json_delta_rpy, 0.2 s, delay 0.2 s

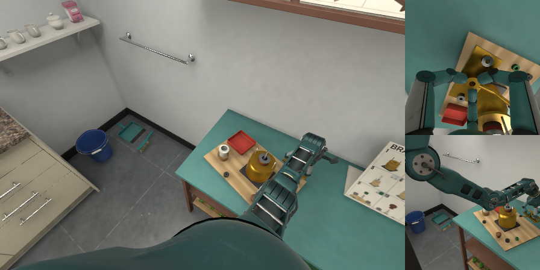R 616 -243 113, 0 0 -100, -81 59 0, 22, tips 0 -20 135, 16 9 135, -17 10 135. Base. Camera 101 26 833, 58 22 -78, 35 -93 0

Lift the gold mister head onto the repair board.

{"arm": {"position": {"x": 0.0, "y": 0.7, "z": -17.7}, "grip": 0.05}}
